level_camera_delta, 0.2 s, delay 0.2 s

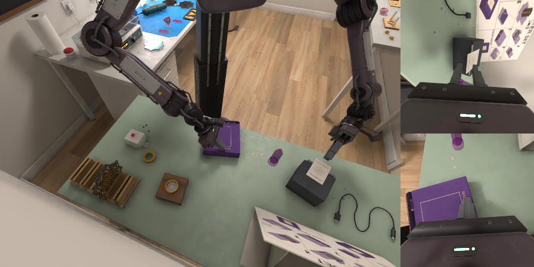R 87 703 421, 57 80 -17, -29 0 -96, 0. L 483 668 355, -58 46 -67, -31 -89 -35, 24. Base. Camera 757, -1 82 57, 100 1 0

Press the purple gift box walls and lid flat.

R500505494500500501500 L501501499500500500500 B500500500
